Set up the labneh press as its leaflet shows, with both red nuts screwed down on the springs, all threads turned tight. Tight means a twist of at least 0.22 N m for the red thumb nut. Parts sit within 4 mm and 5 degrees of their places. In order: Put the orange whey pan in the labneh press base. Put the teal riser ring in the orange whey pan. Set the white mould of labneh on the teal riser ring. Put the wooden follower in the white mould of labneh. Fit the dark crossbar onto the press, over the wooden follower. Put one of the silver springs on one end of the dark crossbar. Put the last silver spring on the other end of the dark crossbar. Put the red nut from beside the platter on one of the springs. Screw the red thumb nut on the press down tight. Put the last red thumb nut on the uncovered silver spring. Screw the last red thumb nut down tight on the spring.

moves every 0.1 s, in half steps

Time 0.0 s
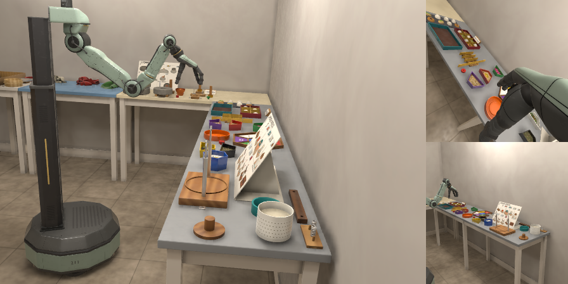C516 R471579816500600500594500533115t519487648i527625649m505626650r484626645e393591806

hold
B500500499
B501500495
B503500489
B505500483
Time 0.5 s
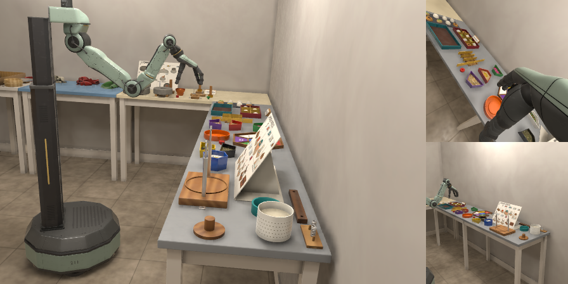C516 R471579813500600500595500532115t519487648i527625649m505626650r484626645e394591804

B506500478
B507500473
R500500497 B508500468
B509500464
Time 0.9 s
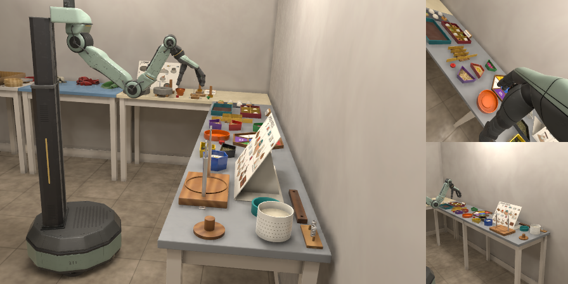C516 R474579799500600500597500524115t519487648i527625649m505626650r484626645e396591797

B510500460
B511499456
B513499451
R499500499 B514499448
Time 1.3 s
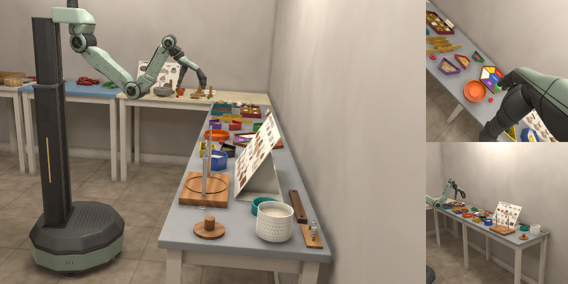C516 R476579776500600500599500510115t519487648i527625649m505626650r484626645e399591784

B514499445
B515499442
B516499439
B517499437
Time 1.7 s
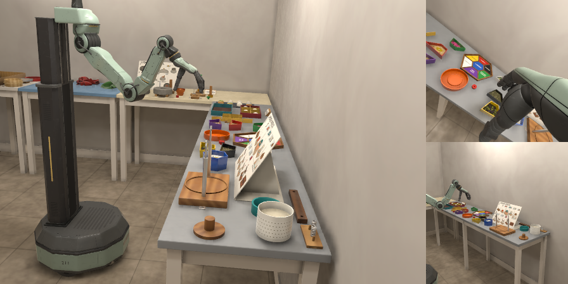C516 R474579745500600500600500492115t519487648i527625649m505626650r484626645e399591767

R501500499 B517499436
B517499434
B517499432
B518499431
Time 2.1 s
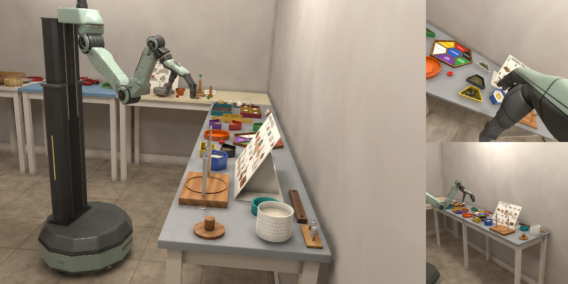C516 R465579710500600500596500472115t519487648i527625649m505626650r484626645e396591747

B518499432
B517499432
B517499432
B517499433
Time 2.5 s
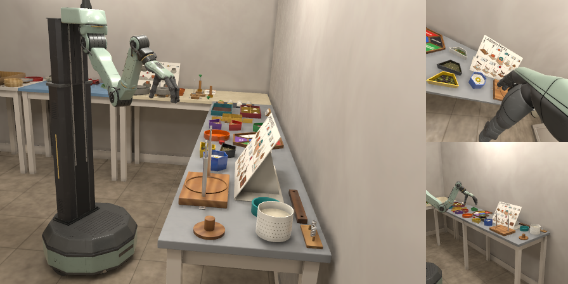C516 R448579677500600500588500452115t519487648i527625649m505626650r484626645e389591728

B517499435
B517499437
B516499439
B515499441
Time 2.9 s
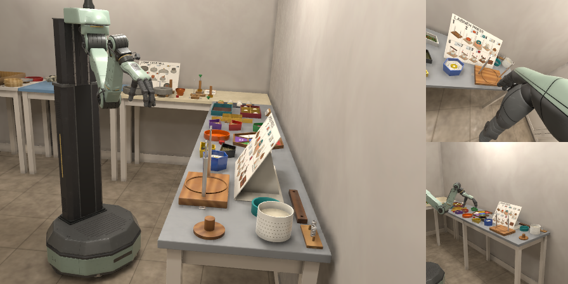C516 R427579651500600500576500436115t519487648i527625649m505626650r484626645e379591712

B514499444
B514499448
B513499452
B512499455
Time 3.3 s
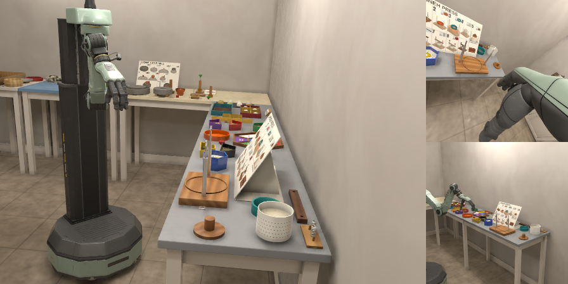C516 R405579632500600500565500424115t519487648i527625649m505626650r484626645e368591701

R501500501 B510499459
B509499464
B508499469
B507499473
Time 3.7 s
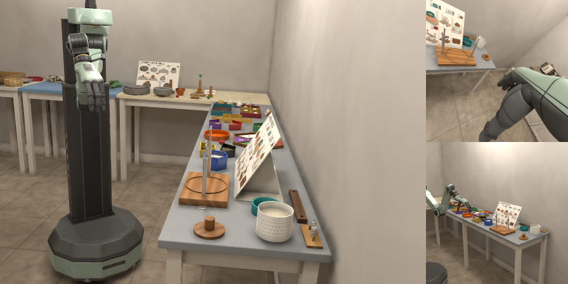C516 R388579622500600500555500417115t519487648i527625649m505626650r484626645e359591694

R503500500 B506499478
B505499484
R503500503 B503499489
B501499494
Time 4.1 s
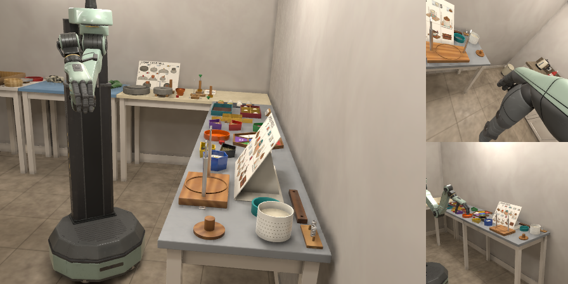C516 R381579617500600500551500414115t519487648i527625649m505626650r484626645e356591691

hold
R500498500
hold
hold
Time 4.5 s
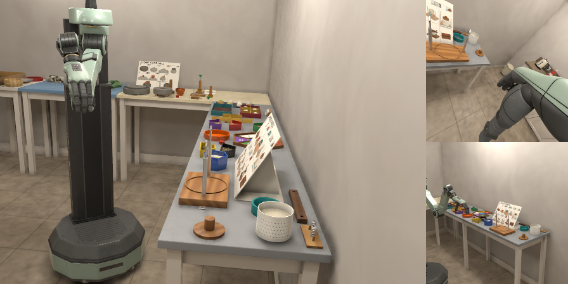C516 R380579617500600500551500414115t519487648i527625649m505626650r484626645e355591691

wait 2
B500500500
Rr500499500
Ri501500500m501500500r500479501
Ri503500500m502500500r500444487
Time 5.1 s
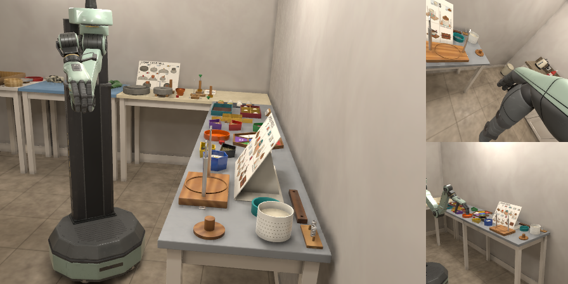C516 R380579617500600500551500414115t519487648i527625649m505626650r484621646e355591691

Rm503500500r502427452
Rr503449440
Rr503479454
Rr501497481
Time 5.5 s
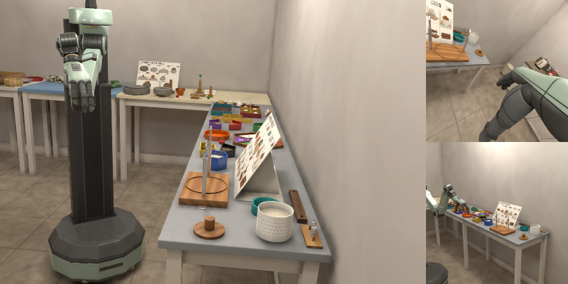C516 R380579617500600500551500414115t519487647i530625649m508626650r486549589e355591691

Rr500499492
R501502501t500501500i500496501m500499500r500501495
R517512509497492497500t500505501i500493501m500495500
R535524519492484494500t500508501i500490501m500492500
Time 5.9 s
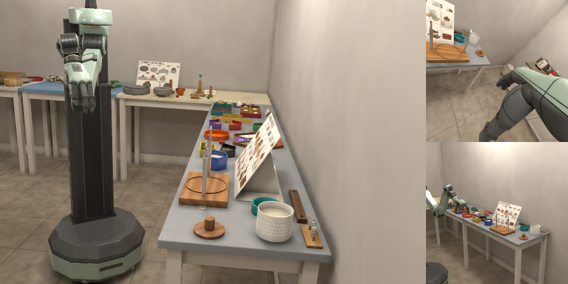C516 R382581618501600499553499415115t520489648i530621650m508624650r487548580e355592692

R550534538490478493500t500510501i501490500m500490500
R562542557490476490500t500510500i501490499m500489500
R566540570490476490500t500510500i500490500m500489500
R565536577492478494500t500510500i500490500m500489500
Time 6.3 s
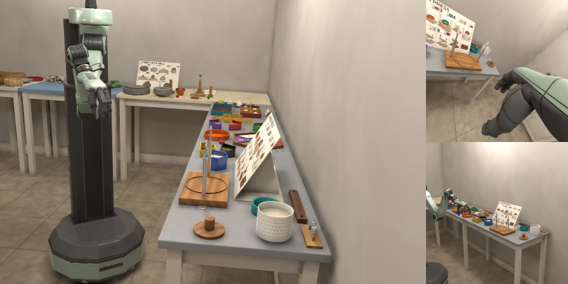C516 R395589629508599492566488426088t520502649i531607650m508611650r487549580e358604703

R563532578493480493500t500511500i500490500m500489500
R560532581494480494500t500511500i500489500m500489500
R556530582494482494500t500511500i500489500m500489500
R556528582496484493500t500510500i500489500m500489500
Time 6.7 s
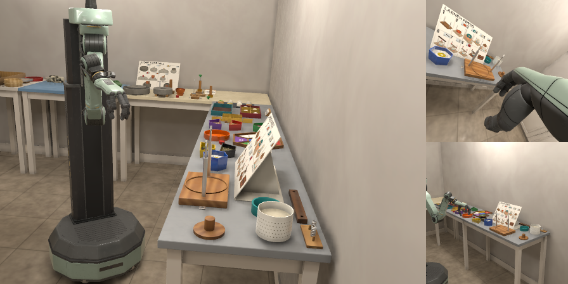C516 R408596647514598487576481437062t520515649i531594650m508597650r487549580e362615717

R556526585497484494500t500510500i500489500m500489500
R556526585496484496500t500509500i500489500m500489500
R554526586496484496500t500509500i500489500m500489500
R553524588497486497500t500510500i500494500m500489500
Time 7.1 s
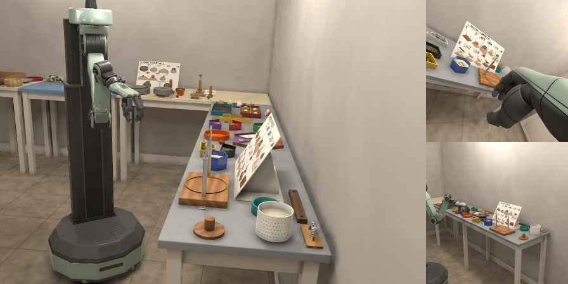C516 R421602666519597485582476448036t520526649i531580650m508583650r487549580e364623732

R552522586497486497500t500510500i500495500m500495500
R552522586497486494500t500501500
R553522588497486494500t501509497i499493498m500494498r500500498
R553522588497488497500t500502500i500499500m500498500r500499500
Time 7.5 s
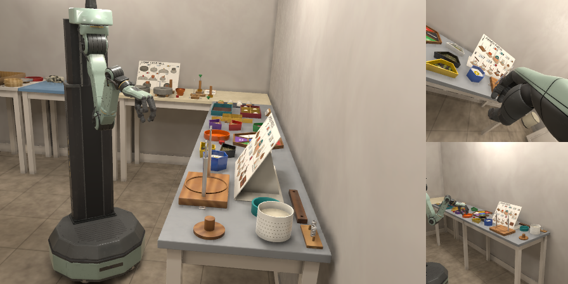C516 R433607686523596485586473457022t520534648i531574650m508576650r487549580e364628747

R553522588497488497500t500503500i500499500m500499500
R552522586497486494500t500508498i500497499m500497499r500500498
R552522586497486494500t499500500i500502500m500501500r500501500
R550522588496486496500
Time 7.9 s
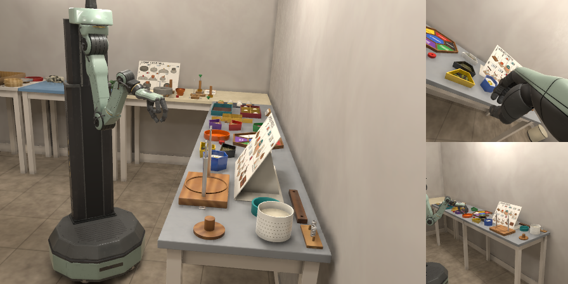C516 R445612705527595484589469466012t520541647i530572649m508573649r487548578e361631759

R551522589496486496500
R553522588497488497500r500500501
R553522588497488497500
R553522588497486494500
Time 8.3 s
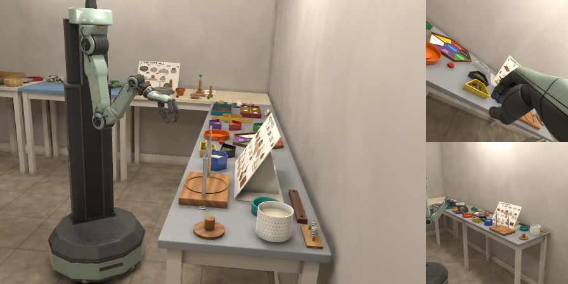C516 R457616725530594484591467476020t519537648i531575650m508575649r487549580e357632767

R552522586497486494500
R552520586499486496500
R553522588499486496500
R554522586496486496500
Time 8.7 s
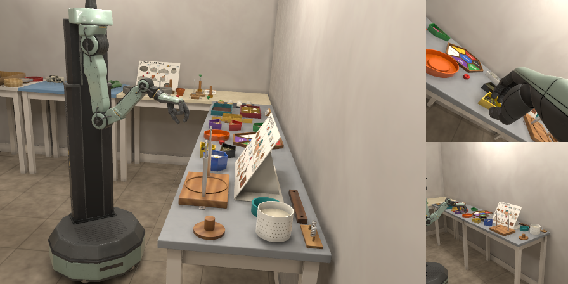C516 R469621745534593485592464487020t519537648i531575650m508575649r487549580e356633771

R554522586496486496500
R553522588499486496500
R553522585499488496500
R556522585499488496500
